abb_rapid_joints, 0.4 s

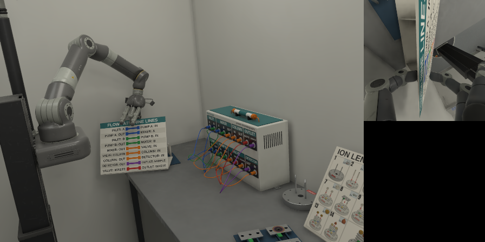R joints -57 47 -26 82 -130 -90 -5, 460 379 231, -30 -13 -94, -50 -82 28, 24, tips 0 -25 158, 30 124 157, 0 22 159, -30 124 158. Torso joints 960. Base. Camera 29 -1414 689, 36 90 -25, 91 -40 -11
MoveAbsJ [-57.4,47.1,-25.6,82.2,-130.2,-89.6,-5.1], vmax, fine, tool0;
g_MoveTo 23.6;
Set_thumb [0.0,-25.4,157.7];
Set_index [30.3,124.4,157.3];
Set_middle [0.0,21.6,159.3];
Set_ring [-30.3,124.0,157.7];
Set_torso [960.0];
Set_base [0.0,0.0,0.0];

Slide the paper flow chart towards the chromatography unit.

MoveAbsJ [-57.5,47.2,-25.6,82.4,-130.3,-89.2,-5.4], vmax, fine, tool0;
g_MoveTo 20.9;
Set_thumb [0.0,-20.3,157.9];
Set_index [30.3,124.7,157.2];
Set_middle [0.0,20.1,160.1];
Set_ring [-30.3,125.2,156.8];
Set_base [0.1,0.0,0.0];
